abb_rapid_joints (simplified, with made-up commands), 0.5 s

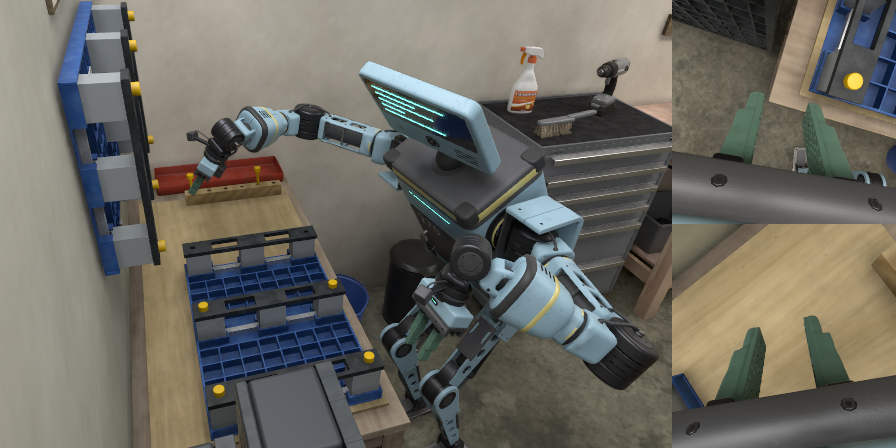R joints 128 61 -88 84 -114 80 58, 642 -499 169, 44 -29 -85, -56 -83 -1, 33. L joints 121 74 -61 124 -90 98 44, 457 350 228, 37 -3 -93, -10 -100 0, 33. Torso joints 348. Base. Camera 965 873 974, -42 -71 -56, -88 48 5
T_ROB_R: MoveAbsJ [128.0,61.4,-88.3,84.0,-113.8,80.2,57.7], v10, fine, tool0;
T_ROB_R: g_MoveTo 33.3;
T_ROB_L: MoveAbsJ [120.8,74.0,-61.4,124.3,-89.6,97.8,43.7], v10, fine, tool0;
T_ROB_L: g_MoveTo 33.3;
Set_torso [347.9];
Set_base [0.0,0.0,0.0];

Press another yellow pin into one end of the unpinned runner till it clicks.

T_ROB_R: MoveAbsJ [126.1,64.6,-86.3,68.5,-114.0,78.3,50.9], v300, fine, tool0;
T_ROB_L: MoveAbsJ [120.9,74.0,-61.4,124.3,-89.6,97.9,43.7], v10, fine, tool0;
